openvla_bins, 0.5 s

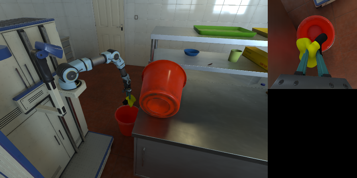R -61 105 1564, 6 80 60, -76 -35 55, 23. Camera 1570, 1 -83 -56

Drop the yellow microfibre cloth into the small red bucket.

120 203 185 135 130 126 45
